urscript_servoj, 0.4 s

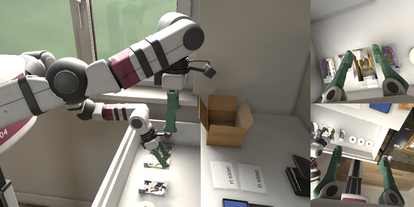R joints 105 0 16 -157 114 -152, 524 52 460, 0 0 -100, 0 -100 0, 100. L joints 8 33 89 -148 66 3, 480 321 95, 51 1 -86, 2 -100 0, 51. Torso joints 837. Camera 568 -500 779, -14 88 -46, 99 16 0
servoj([1.8410, -0.0024, 0.2739, -2.7403, 1.9814, -2.6611]) # right
rq_move(0) # right
servoj([0.1425, 0.5806, 1.5524, -2.5896, 1.1604, 0.0569]) # left
rq_move(125) # left
set_torso([0.837])

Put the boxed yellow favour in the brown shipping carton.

servoj([1.8390, -0.0023, 0.2785, -2.7406, 1.9836, -2.6602]) # right
servoj([0.2896, 0.7515, 1.6773, -2.4531, 1.4073, 0.1861]) # left
rq_move(149) # left
